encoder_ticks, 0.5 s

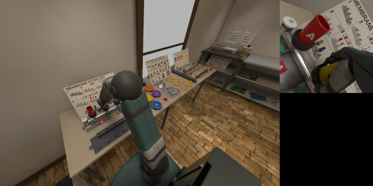R joints -3 21 116 5 -18, 604 32 97, 6 -18 -98, 96 30 1, 51, tips 15 14 124, 24 79 125, 6 80 125. Torso joints 549. Base. Head -38 41. Camera 7 121 709, 60 -47 -65, -62 -79 0
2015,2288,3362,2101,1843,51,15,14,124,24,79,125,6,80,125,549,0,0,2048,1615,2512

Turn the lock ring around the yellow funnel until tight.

2032,2289,3354,2126,2060,36,17,37,120,23,67,123,6,67,122,549,0,0,2048,1615,2512
